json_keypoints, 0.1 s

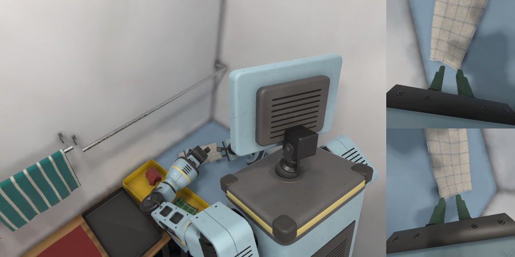R 529 -163 59, 57 0 -82, 82 -12 57, 25. L 570 46 63, 53 -4 -85, -84 14 -53, 28. Base. Camera -122 456 1099, 60 -39 -70, -52 -85 2
{"right": {"points": [460.2, -163.0, 158.0, 510.3, -160.2, 46.7, 546.8, -165.4, 72.0]}, "left": {"points": [506.6, 50.4, 164.2, 550.3, 49.4, 49.9, 590.1, 42.7, 75.1]}, "base": [0.0, 0.0, 0.000]}

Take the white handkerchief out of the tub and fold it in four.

{"right": {"points": [451.5, -165.1, 174.0, 501.6, -162.3, 62.7, 538.1, -167.5, 88.0]}, "left": {"points": [501.5, 50.3, 181.1, 542.8, 49.5, 65.3, 587.6, 42.0, 93.7]}, "base": [0.1, 0.1, 0.000]}
